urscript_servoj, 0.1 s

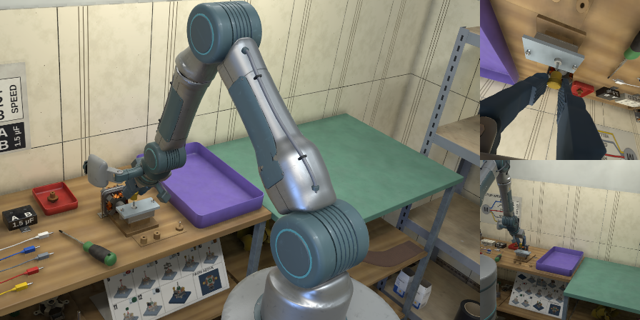R joints 17 44 116 0 -20 0, 639 -190 121, 61 -19 -77, 30 96 0, 22. Torso joints 260. Camera -208 717 930, 44 -76 -48, -82 -55 12
servoj([0.3028, 0.7657, 2.0253, 0.0007, -0.3467, -0.0051])
rq_move(193)
set_torso([0.260])

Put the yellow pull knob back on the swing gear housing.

servoj([0.3071, 0.7746, 2.0203, 0.0013, -0.3534, -0.0009])
rq_move(255)
